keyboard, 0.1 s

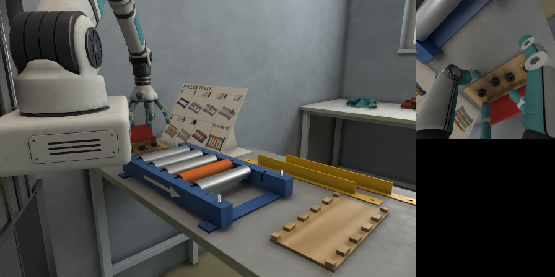R -249 241 1159, 0 100 -1, -63 1 77, 72, tips 0 -27 146, 86 -28 146, 31 43 147, -31 43 147, -86 -28 146. Base. Camera 378, 0 26 97, 100 2 0

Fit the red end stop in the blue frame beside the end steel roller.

> a14 w18
